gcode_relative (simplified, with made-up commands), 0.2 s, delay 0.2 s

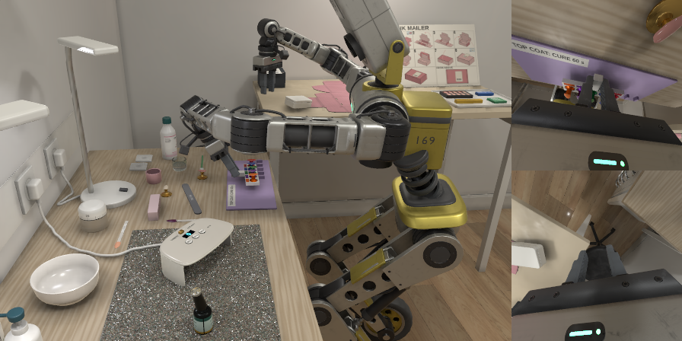R 386 -376 918, 0 0 -100, 50 87 0, 35. L 425 50 789, -48 -11 -87, 23 -97 -1, 15. Base. Camera 199 1172 1314, 13 -90 -42, -99 -15 0

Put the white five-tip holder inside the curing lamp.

T2 G91 G1 X-7.6 Y17.8 Z21.6 A1.0 B-1.3 C5.8 S0.0
